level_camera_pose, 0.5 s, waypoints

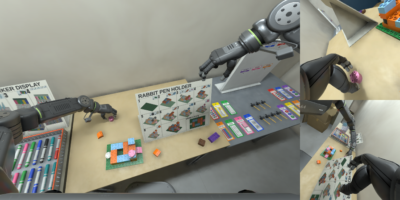R 218 278 319, 0 100 0, -100 0 6, 51, tips 13 8 105, 20 71 105, 6 71 105, -8 34 55, -18 33 50. L -252 664 387, 0 100 0, -92 0 -39, 41, tips 13 -12 105, 20 -66 105, 5 -66 106, -8 -34 55, -18 -33 50. Base. Head 0 52. Camera 700, 0 79 62, 100 0 0
R554570330500600500400500506051t500500500i500500500m500500500r500500500l500500500 L437666347500600500408500461041t500500500i500500500m500500500r500500500l500500500 B500500500 E500500

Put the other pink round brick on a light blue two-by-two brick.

R554570330500600500400500506052i501501500l501500499 L437670347499600500408499461011t501477495i499516498m500516496r500500499l501500500 E501501
